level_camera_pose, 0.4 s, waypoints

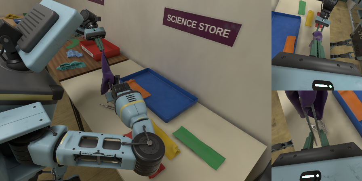R -111 575 664, -27 73 62, 91 -1 41, 22. L -188 352 832, 41 65 -64, -84 1 -54, 2. Base. Camera 714, 1 62 79, 100 -2 0
R472644416473573562591499541022 L453588458541565436416501446002 B500500500

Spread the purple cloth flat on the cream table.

R472641413477587544588499548014 L445596462543566439418500443000
